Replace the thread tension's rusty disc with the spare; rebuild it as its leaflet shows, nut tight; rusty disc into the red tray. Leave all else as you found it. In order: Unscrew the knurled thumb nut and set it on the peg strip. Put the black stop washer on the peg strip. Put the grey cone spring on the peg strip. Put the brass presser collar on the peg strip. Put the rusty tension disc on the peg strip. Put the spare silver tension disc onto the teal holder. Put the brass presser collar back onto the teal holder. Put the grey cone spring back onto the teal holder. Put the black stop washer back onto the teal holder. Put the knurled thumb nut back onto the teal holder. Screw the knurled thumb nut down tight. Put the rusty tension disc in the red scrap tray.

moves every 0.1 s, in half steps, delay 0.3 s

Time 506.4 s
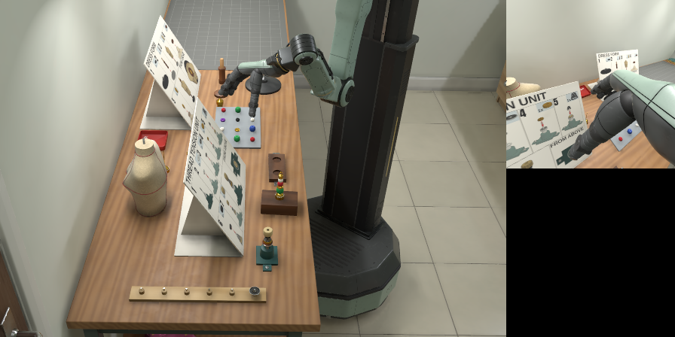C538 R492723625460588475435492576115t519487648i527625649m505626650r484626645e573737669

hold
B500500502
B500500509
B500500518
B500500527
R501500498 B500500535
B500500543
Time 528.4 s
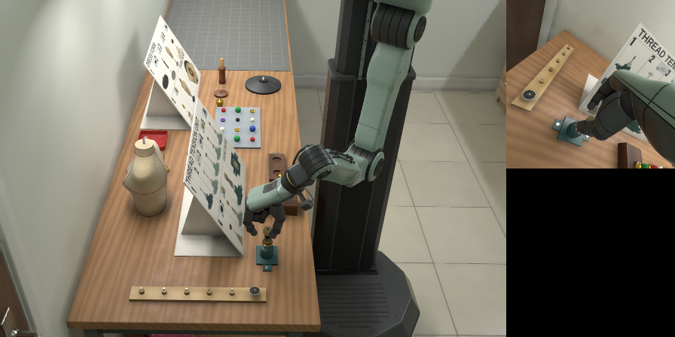C538 R510765528500600500401500514019t525528649i520579650m508552590r486548580e585750588

R516500474t498508499
hold
Rt501503500
hold
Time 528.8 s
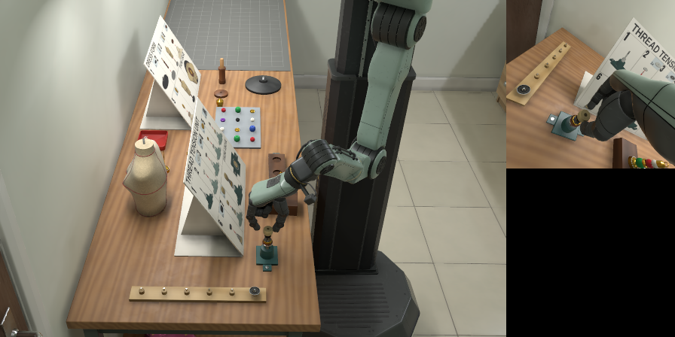C538 R513764531500600500401500515016t517531648i520580650m508553590r486548580e588751591

Rt502500500i500499500
Rt502499500i500496500
Rt502498500
Ri500496500
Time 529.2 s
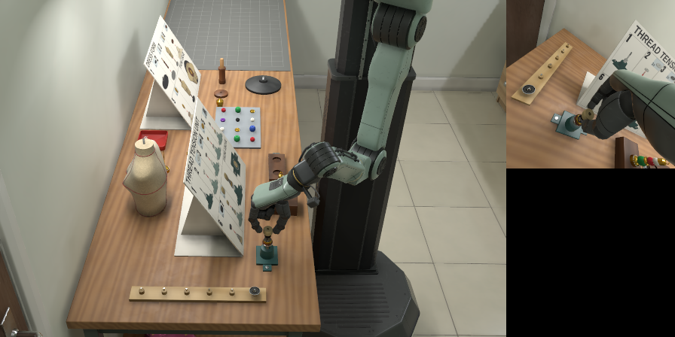C538 R514764530500600500401500515012t517535648i520580650m508553590r486548580e587751590

Ri500499500
Rt501505499i501496499m500500499r500500499
Rt501511498i502490497m500499496r500500496
Rt501515497i502486496
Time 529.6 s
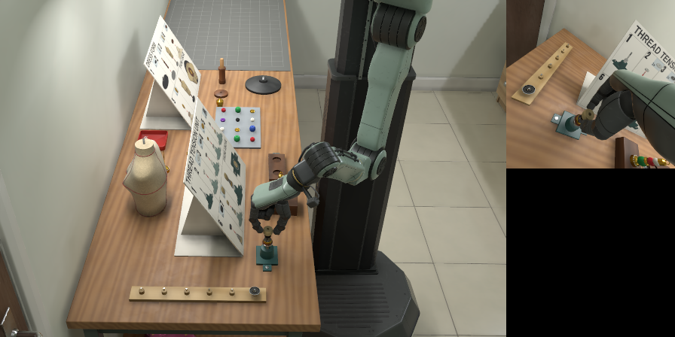C538 R514764530500600500401500515013t519533648i521577650m508552590r486548580e587751590

Rm500500496r500500496
Rt501513497i502486496m500500496r500500497
R500500500500494500500m500500496r500500497
R500500500500466500500m500500496r500501497
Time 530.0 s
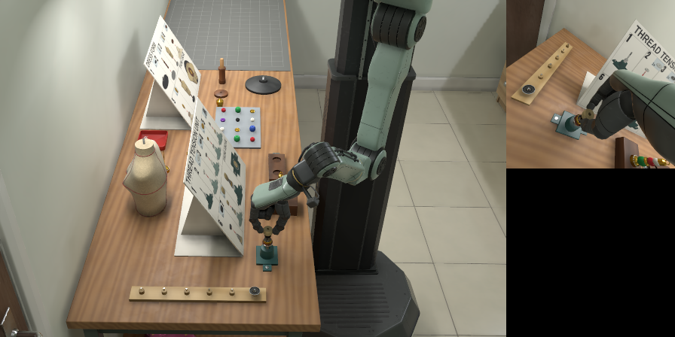C538 R514764530500600500401500515009t520536648i521575650m508552587r486548577e587751590

R500498500500436500500m500500496r500501497
R500498500500426500500
R500498500499426502500m500500496r500501497
R500496500497428500500
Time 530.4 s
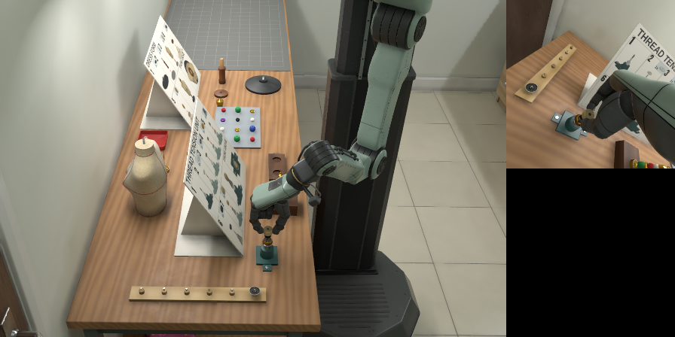C538 R514764530500600500400500503008t519536648i521575650m508552582r486549573e588751592

R500496500498428499500
R500498500500428500500m500502499r500501498
R500496500497426500500
R499498502498424499500
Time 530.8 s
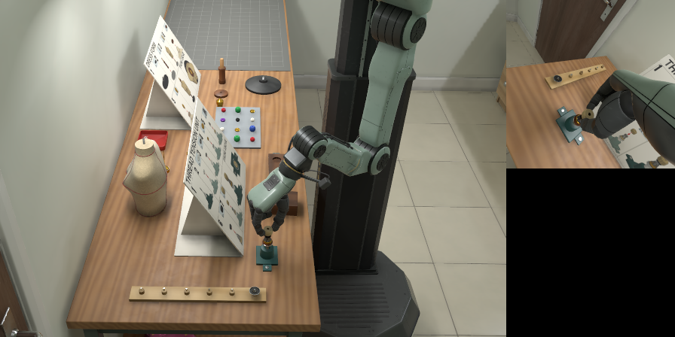C538 R514764530500600501414501449009t520536648i521575650m508552577r486550569e591752598

R499500502500422500500
R500500500500418500500
R500498500500416497500
R497498500500426497500
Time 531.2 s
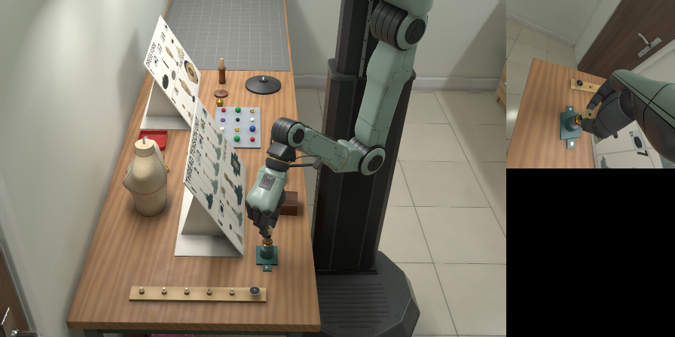C538 R514764530500600500455500411009t519536648i521575650m508554576r486551568e586751597

R497496500501456498500
R500496500501486498500
hold
hold
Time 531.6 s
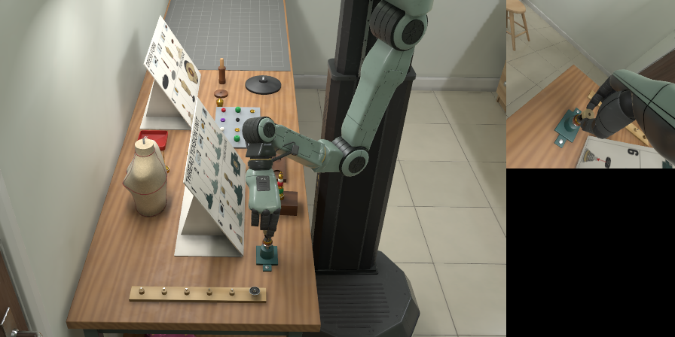C538 R514764530499600500514500401009t519536648i521575650m508554576r486551568e572749592

hold
R498498499
R497488498
R494478495500504500500
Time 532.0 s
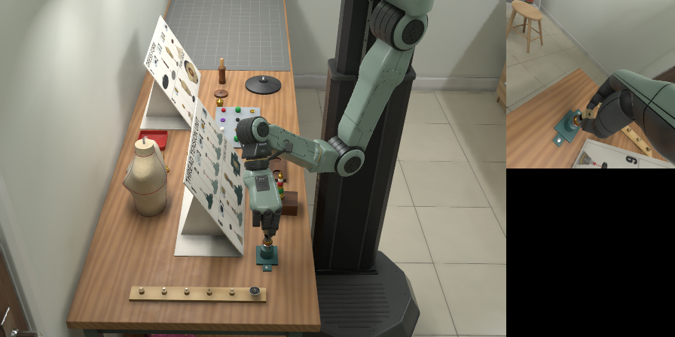C538 R514763530500600500520500402009t519536648i521575650m508554576r486551568e570748591

R487484488500516500500
R477498481500528500500
R470506476500534500500
R470510473500536500500
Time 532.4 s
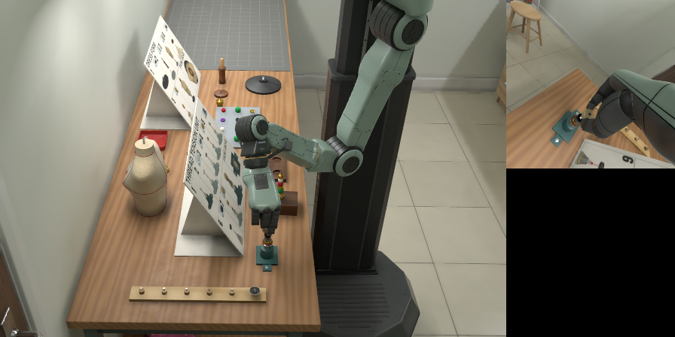C538 R513761529500600500519500402009t519536648i521575650m508554576r486551568e569747590

R470512473499536502500
R470512473499536502500
R470512473499534502500
R468512472499534502500
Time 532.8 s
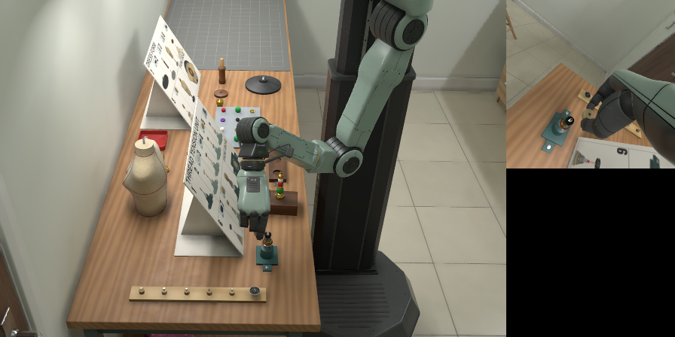C538 R507761524501600500495501400009t519536648i521575650m508554576r486551568e569747589

R467512474499536502500t502514496i502487496r500501500
R470510473499536502500
R470510473500536503500
R468510472500536503500
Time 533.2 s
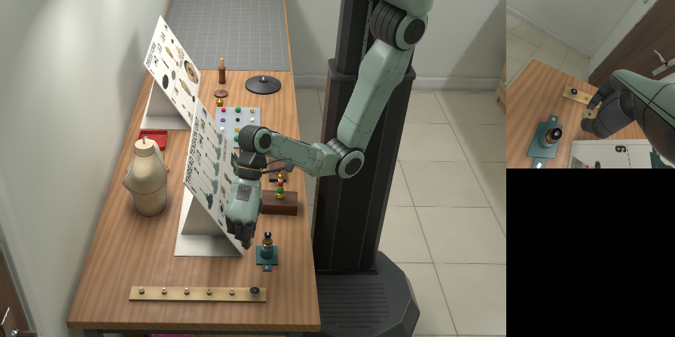C538 R500764518501600500468500405009t519536648i521575650m508554576r486551568e569747587

R468510472499534502500
R467512474499534502500
R468512472499536502500
R468510472500536503500
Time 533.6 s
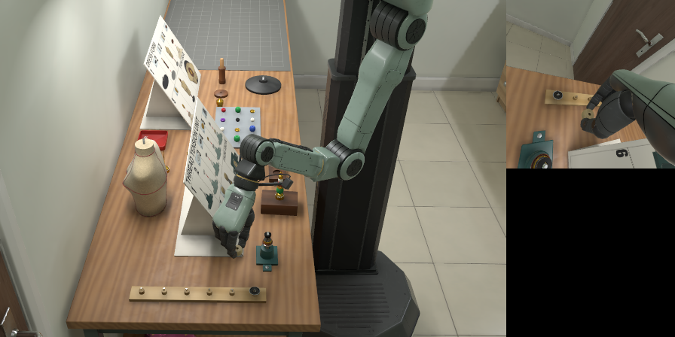C538 R493766512501600500444501417009t520536648i521575650m508554576r486552567e569746584

R470510473500534503500
R470512473499534502500
R470512473500536500500
R468510472502536501500
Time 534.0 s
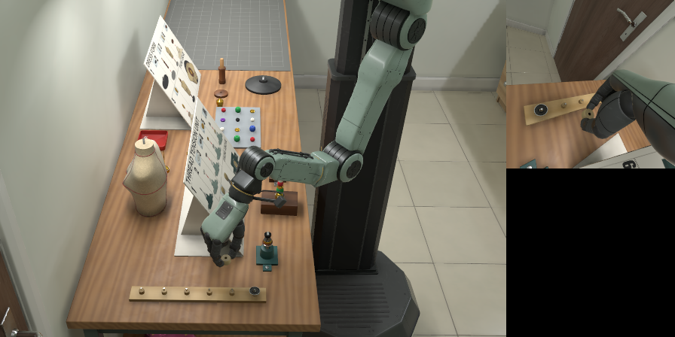C538 R486769506501600500424501435009t520536648i521575650m508554576r486552567e567745579

R470510473500532503500
R475508480499528502500
R487504488499516502500
hold
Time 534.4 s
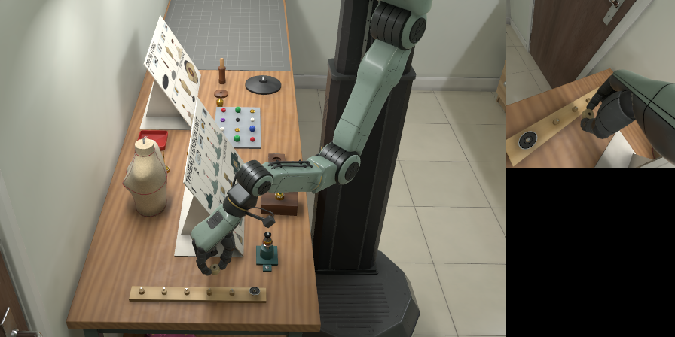C538 R479772501501600500409501458009t520536648i521575650m508554576r486552567e563741573

hold
hold
R503510490
R505522479
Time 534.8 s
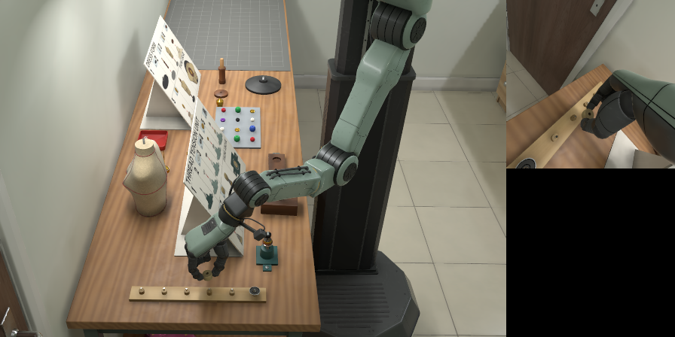C538 R475773498500600500405500470009t520536648i521575650m508554576r486552567e562739569

R504526484
R503524492
R501518498500502500500
R500512500
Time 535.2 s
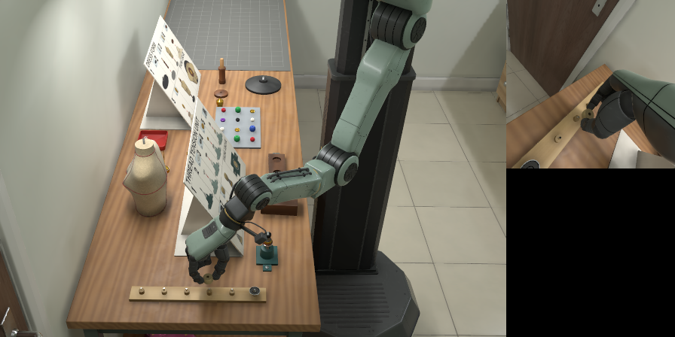C538 R476775495500600500405500470009t520536648i521575650m508554576r486552567e562739568

R500508500
R500508500
R500508500
R500506500
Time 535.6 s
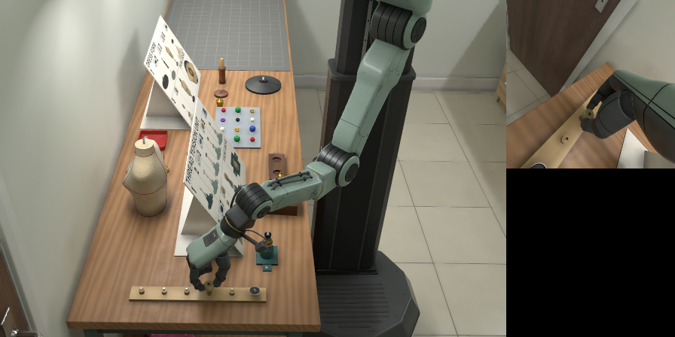C538 R476779494500600500404500471009t520536648i521575650m508554576r486552567e562739568

R500506500
R500508500
hold
hold
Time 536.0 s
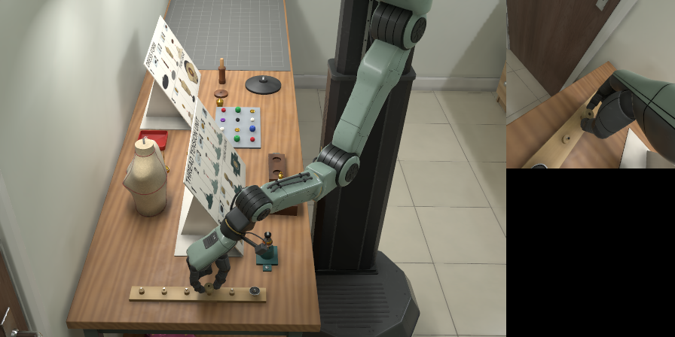C538 R476781494500600500404500471009t520536648i521575650m508554576r486552567e562739568

Rt502510497i501490497
Rt500504499i500497499
Rt499500500i500501500
Rt500499500
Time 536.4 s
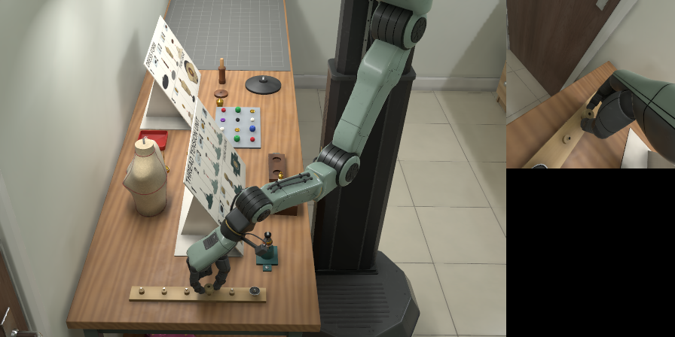C538 R476782494500600500404500471009t520536648i521575650m508554576r486552567e563739568

Ri500501500
Rt500499500
Rt500498500i500502500
Rt500498500i500502500
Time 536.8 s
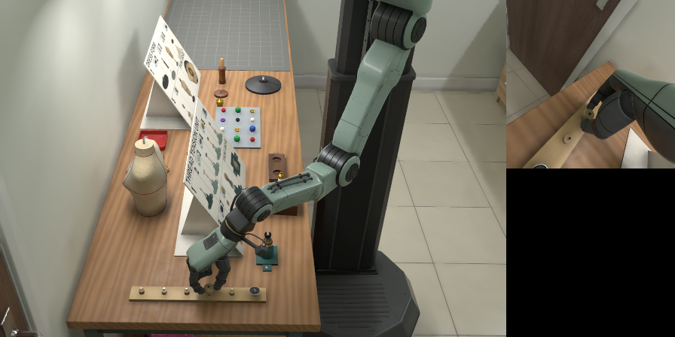C538 R476782494500600500404500471012t519534648i521577650m508554576r486552567e563739568

Rm500500501r500500501
Ri499502500m500499506r500498505
R500496500m500498509r500499506
R502478501t500499500m500499509r500499506
R504460505i500501500m500500506r500499506
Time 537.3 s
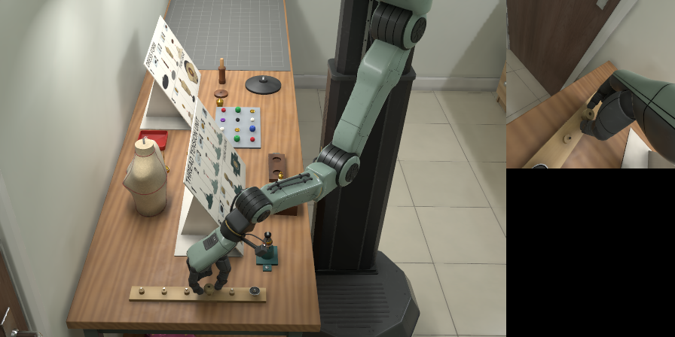C538 R476782494500600500404500471015t519532648i521579650m508554577r486552568e563739568

R513454517492496497500r500498505
R525454530486494492500m500500503r500498504
R539450548478492489500r500499502
R550446561473488486500
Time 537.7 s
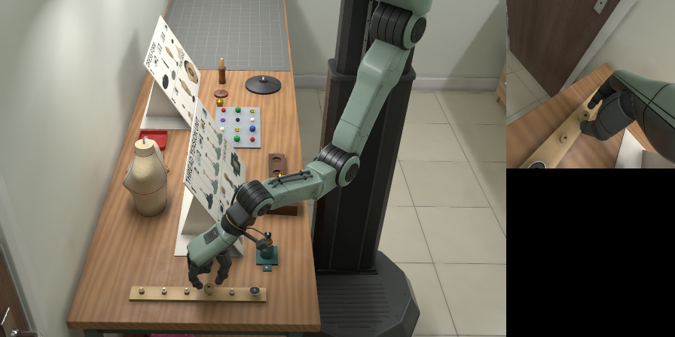C538 R477776495500600499404500470016t519531648i520581650m508552587r486550577e562739568

R557450568470486483500
R561456573469486485500
R563472577467486484500
R566486577468486482500
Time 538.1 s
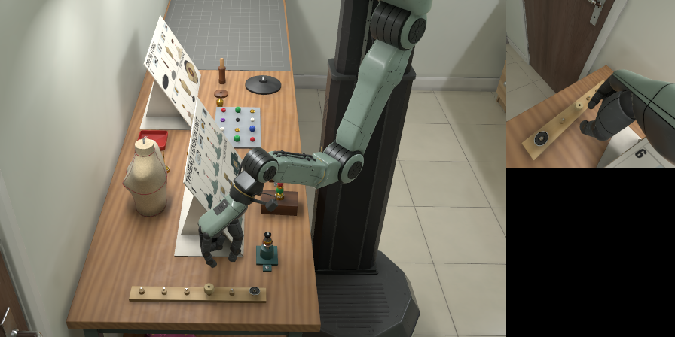C538 R486765505509598481407501463016t519531648i520582650m508552589r486548579e567745579

R567500578470488483500
R564510576470488483500
R554516559475490487500
R538520540483492490500
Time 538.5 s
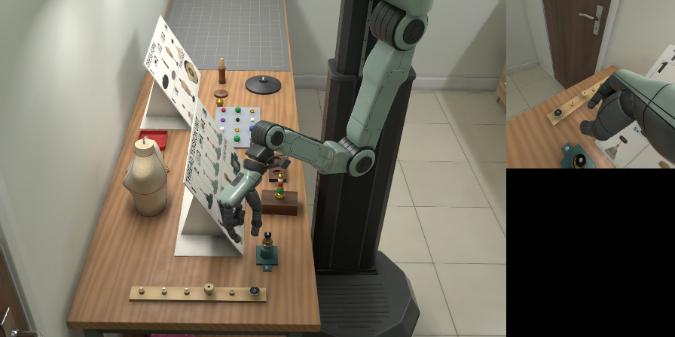C538 R501759521522589460411501454016t519531648i520582650m508552589r486548579e579750594

R524528518490494493500
R513538499
R507534493
R504522495
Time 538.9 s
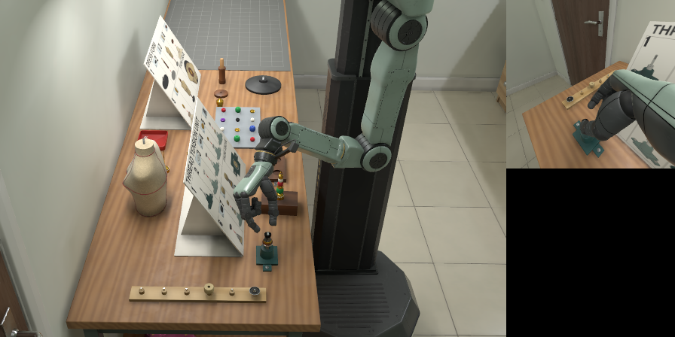C538 R512762532531579448415499448016t519531648i520582650m508552589r486548579e593752603

R503512500
hold
R500500500
hold
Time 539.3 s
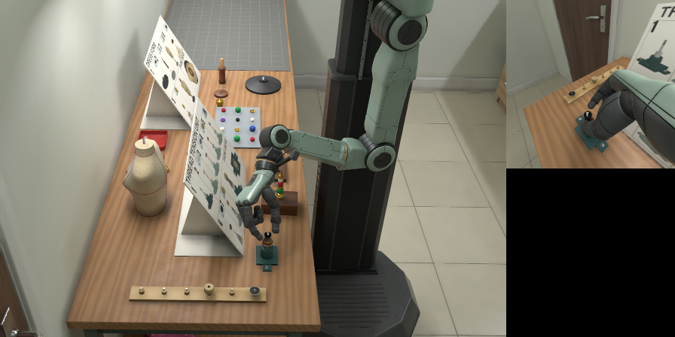C538 R513768531533579448415500447016t519531648i520582650m508552589r486548579e597752604

hold
R500500500t500504500i500496500
hold
Rt500504500i500496500
Rt500503500i500496500
Rt500503500i500496500
Rt500503500i500496500
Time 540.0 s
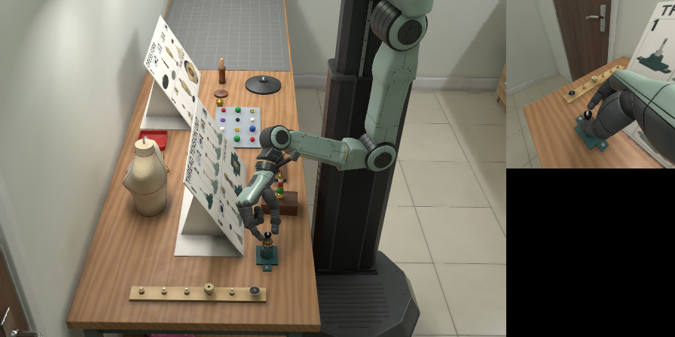C538 R513769531532579448415500447012t519534648i520579650m508552589r486548579e597752604

Rt500503500i501496500
Rt500503500i501495500
Rt500501499i500498499
Rt500505498i500495498m500500498r500500498
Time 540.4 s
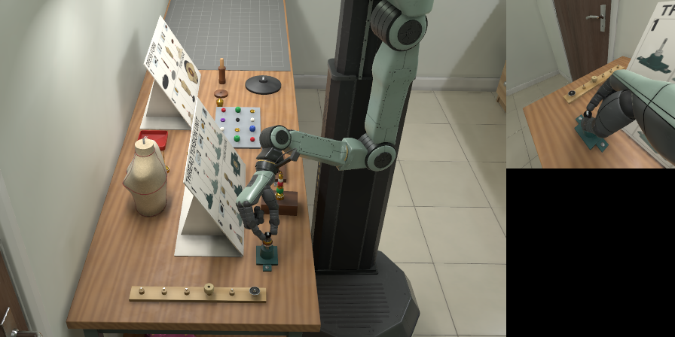C538 R513769531532579448415500447006t519538648i521574650m508552589r486548579e597752604

Rt501509498i501491497m500499496r500500496
Rt501509498
Rm500500496r500500496
R500498500t501509498m500500496r500500497
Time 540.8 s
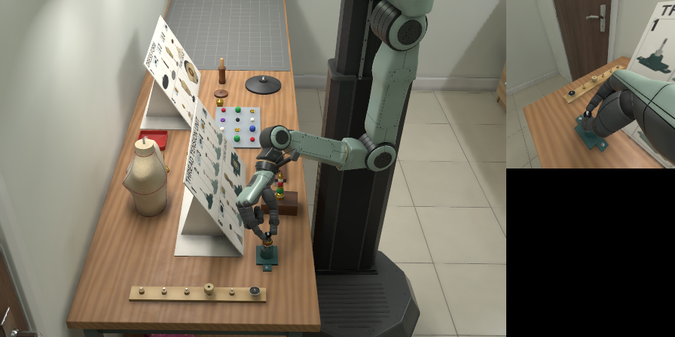C538 R513769531532579448415500447005t519538648i521573650m508552589r486548579e597752604

R500486500m500500496r500500497
R500470500m500500496r500501497
R498468496500504500500
R497474490500510500500i501491497m500500496r500501497
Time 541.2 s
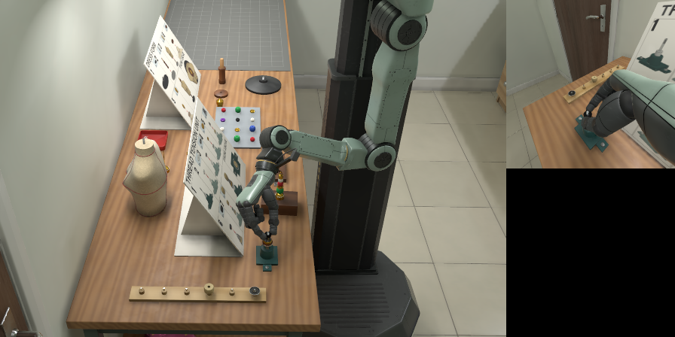C538 R513769531532579448415500447004t519539648i521572650m508552584r486548574e597752604

R495488487500520500500
R494502481500530500500m500501497r500501498
R494510478500536500500
R493510475500536500500m500502499r500502499
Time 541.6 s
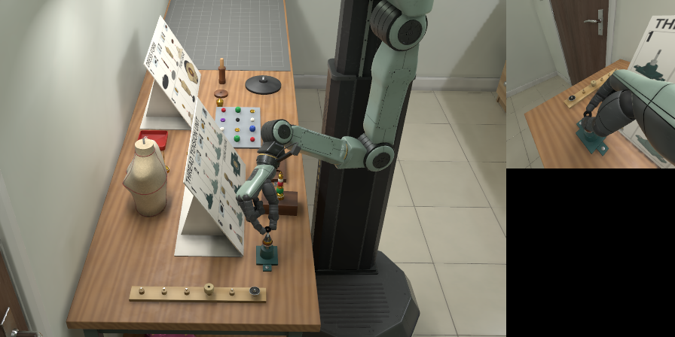C538 R513763530530579447413500451004t519539648i521572650m509552579r486549570e596752603

R493512475500536500500
R493514475499536502500
R493512475499536502500
R493512475500536500500
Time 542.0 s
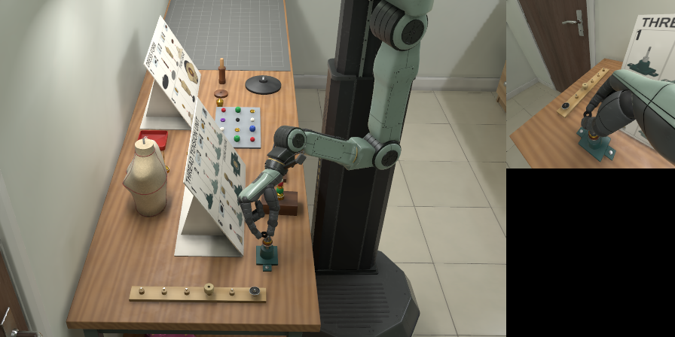C538 R511764525517579441403501474004t519539648i521572650m509553576r486551568e601752606

R493512475500536500500
R491512474500536500500
R491512474500536500500
R493514473502534501500
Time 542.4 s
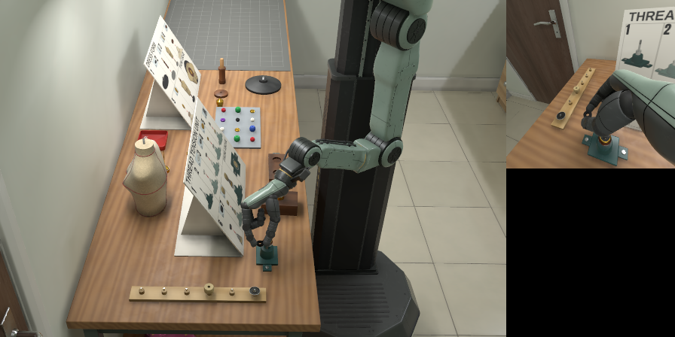C538 R508767520500579439400501501005t519539648i521572650m509554576r486552568e603752608

R493512473502534501500
R491512474500536500500
R491512474500536500500
R491512471500536500500
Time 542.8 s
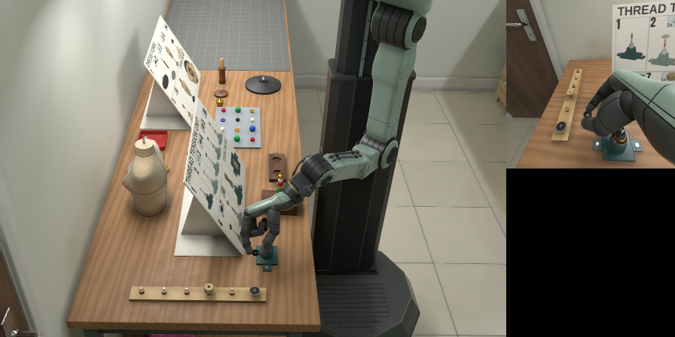C538 R506769514483579441404500528005t519539648i521572650m509554576r486552568e598752605

R491512471500536500500
R491512471501534498500
R491510471501534498500
R491510474500532500500
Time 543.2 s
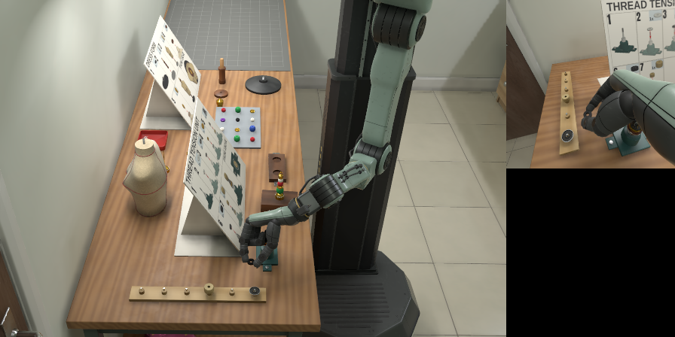C538 R503772508467579448416500554005t519539648i521572650m509554576r486552568e592752596

R496506485500520500500
hold
hold
hold
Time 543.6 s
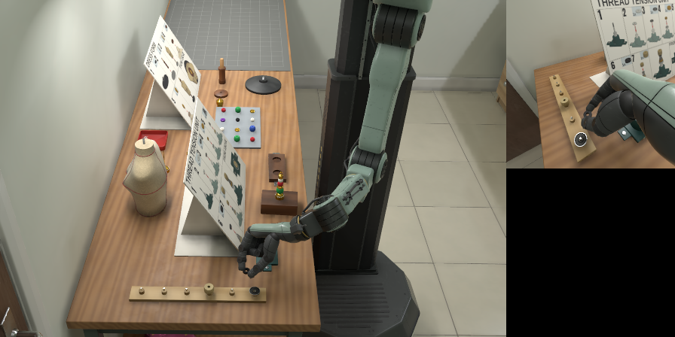C538 R500775503454579458432500574005t519539648i521572650m509554576r486552568e587749582

hold
R483506486
R468512472
R462514468
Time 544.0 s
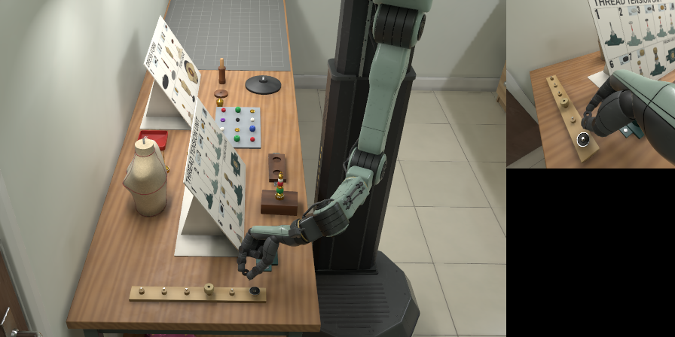C538 R500775502453579460435500576005t519539648i521572650m509554576r486552568e586749581

R465516473
R480518483
R494520495
R500516500t502509497i501492498r500500499
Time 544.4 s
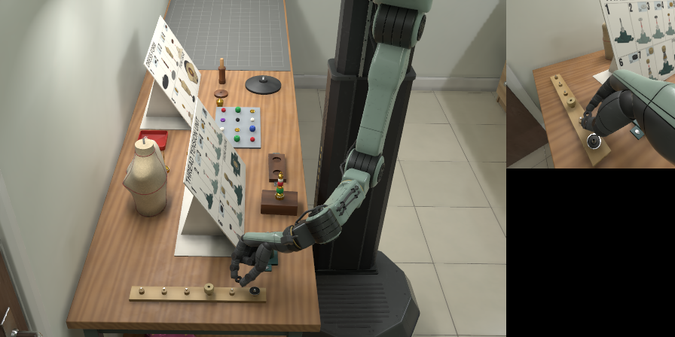C538 R495777498454579460435500576005t519539648i521572650m509554576r486552568e583747575

R500512500
R500510500
R500508500
R502508501
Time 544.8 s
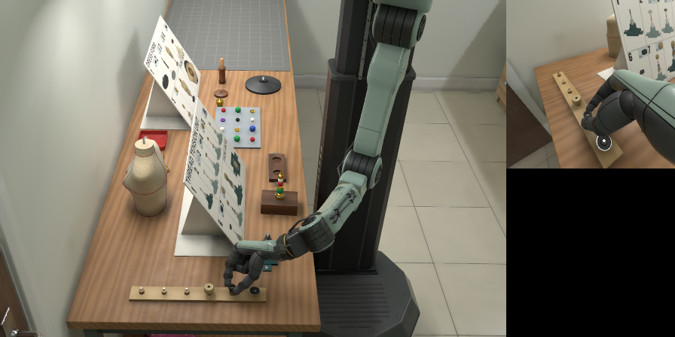C538 R492781495454579460435500576005t520539648i521572650m509554576r486552568e581746573

R502508501
R500506500
hold
hold
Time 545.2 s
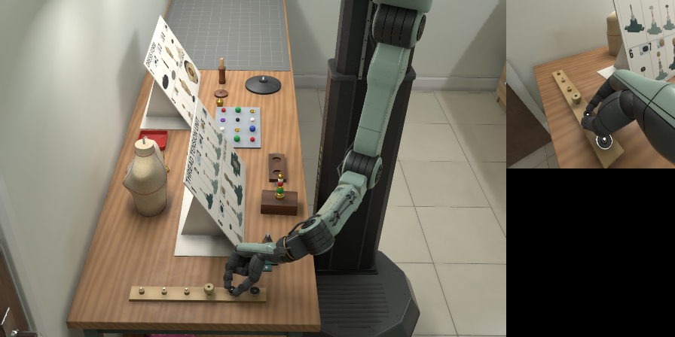C538 R492783495454579460435500576004t520540648i521573650m509554576r486552567e581746573

hold
Rt501504499i501495499
Rt500501500i500499500
Rt500499500i500501500
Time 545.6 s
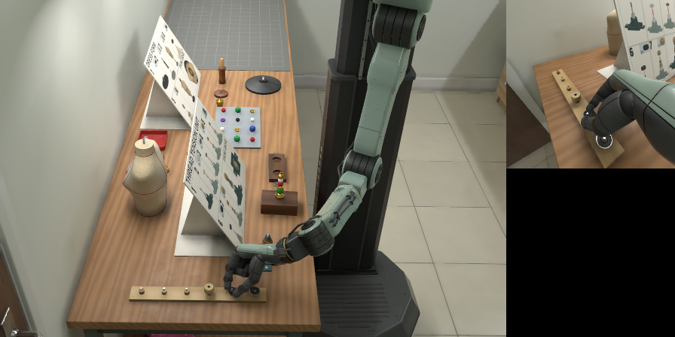C538 R492784495454579460434500576004t520540648i521573650m509554576r486552567e581746573

hold
Rt500499500i500501500
Rt500499500i500501500
Rt500496500i499504500
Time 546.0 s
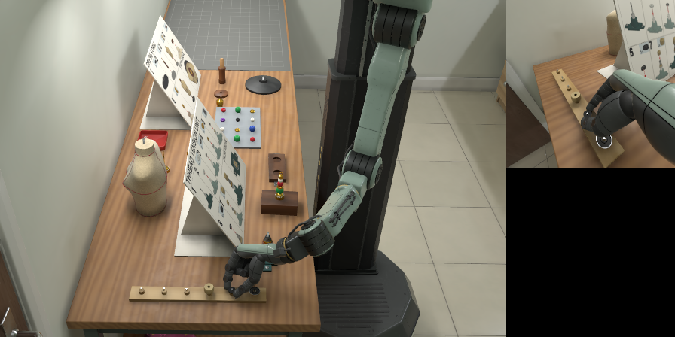C538 R492784495454579460434500576007t520538648i521574650m509554576r486552567e581746573

Rt500497500
Rm500500502r500498504
Rt500499500m500498508r500498506
R503490502i500501500m500499505r500499507
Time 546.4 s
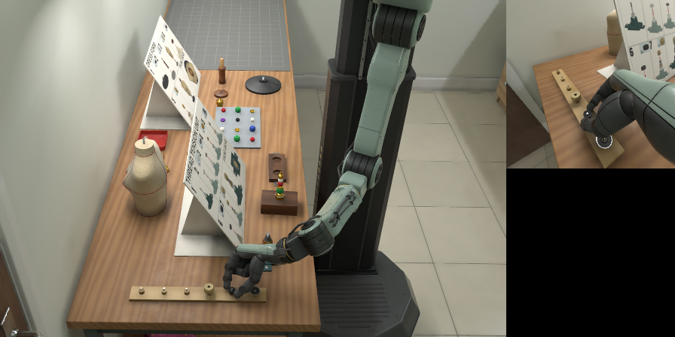C538 R492784495454579460434500576010t520536648i521577650m509554576r486552567e581746573

R508472506t499498501m499499507r500499507
R514458515500502500500m499500506r500499506
R523448529500504500500m499500506r500499504
R531442542499506502500m500500503
